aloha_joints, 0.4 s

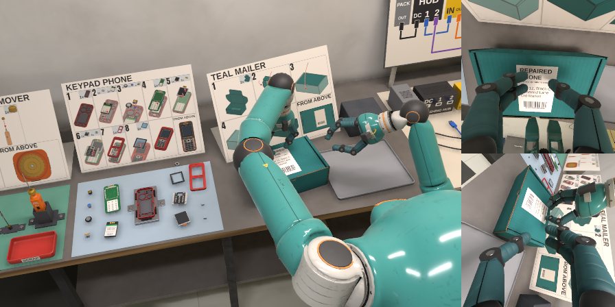R joints 41 9 7 121 46 -97 -1, 507 -82 169, 50 67 -55, 60 20 78, 22, tips 0 -20 145, 12 19 147, -12 19 147. L joints 102 26 -75 49 -90 87 -48, 612 45 111, 3 1 -100, -5 -100 -1, 32, tips 0 25 145, 12 -24 146, -12 -24 146. Torso joints 462. Base. Camera -320 522 1096, 68 -23 -69, -38 -92 -6
[1.774, 0.446, -1.317, 0.862, -1.572, 1.520, -0.835, 0.25, 0.000, 0.025, 0.145, 0.012, -0.024, 0.146, -0.012, -0.024, 0.146, 0.707, 0.165, 0.124, 2.116, 0.810, -1.700, -0.010, 0.18, 0.000, -0.020, 0.145, 0.012, 0.019, 0.147, -0.012, 0.019, 0.147, 0.462, 0.000, 0.000, 0.000]

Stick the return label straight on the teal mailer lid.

[1.729, 0.540, -1.323, 1.106, -1.584, 1.501, -0.692, 0.27, 0.000, 0.025, 0.145, 0.012, -0.025, 0.146, -0.012, -0.025, 0.146, 0.722, 0.440, 0.272, 1.949, 1.202, -1.713, -0.155, 0.18, 0.000, -0.020, 0.146, 0.012, 0.019, 0.147, -0.012, 0.020, 0.147, 0.462, 0.000, 0.000, 0.000]
